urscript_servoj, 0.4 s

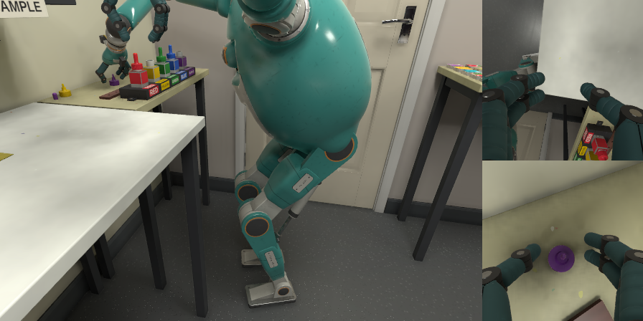R joints 125 60 -106 105 -115 88 26, 591 -270 830, 38 -53 -76, -68 -71 15, 52, tips 0 -35 146, 12 33 147, -12 34 147. L joints 131 95 -68 129 -57 100 58, 355 249 1015, 0 0 -100, 98 -17 0, 42, tips 0 30 146, 12 -29 147, -12 -29 146. Torso joints 365. Base. Camera 217 886 1056, -9 -88 -46, -100 10 1
servoj([2.1772, 1.0509, -1.8543, 1.8352, -2.0078, 1.5387, 0.4588]) # right
rq_move(150) # right
set_thumb([0.000, -0.035, 0.146]) # right
set_index([0.012, 0.033, 0.147]) # right
set_middle([-0.012, 0.034, 0.147]) # right
servoj([2.2833, 1.6600, -1.1926, 2.2539, -0.9990, 1.7535, 1.0041]) # left
rq_move(169) # left
set_thumb([0.000, 0.030, 0.146]) # left
set_index([0.012, -0.029, 0.147]) # left
set_middle([-0.012, -0.029, 0.146]) # left
set_torso([0.365])
set_base([0.000, 0.000, 0.0000])

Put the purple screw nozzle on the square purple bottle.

servoj([2.2477, 1.0708, -1.8092, 1.8773, -1.9386, 1.6139, 0.4379]) # right
rq_move(147) # right
set_thumb([0.000, -0.036, 0.146]) # right
set_index([0.012, 0.034, 0.147]) # right
set_middle([-0.012, 0.035, 0.147]) # right
rq_move(168) # left
set_index([0.012, -0.030, 0.147]) # left
set_base([0.000, 0.000, -0.0001])
